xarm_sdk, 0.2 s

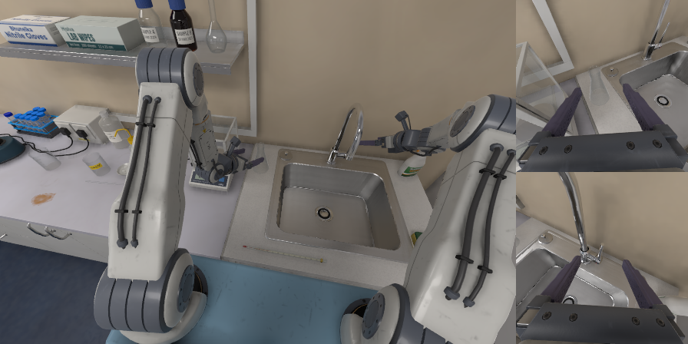R 936 -318 205, 70 31 -64, 41 -91 0, 80. L 803 142 174, 81 -34 -47, -39 -92 0, 80. Camera 237 14 731, 65 12 -75, 18 -98 0
right.set_servo_cartesian([936.5, -318.2, 205.4, 179.9, -50.2, 24.2])
right.set_gripper_position(850)
left.set_servo_cartesian([802.8, 142.1, 173.7, -179.6, -61.9, -23.4])
left.set_gripper_position(850)

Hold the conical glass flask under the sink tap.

right.set_servo_cartesian([936.4, -318.5, 205.6, 179.8, -50.2, 24.2])
left.set_servo_cartesian([811.7, 140.6, 170.1, -179.6, -61.9, -22.9])
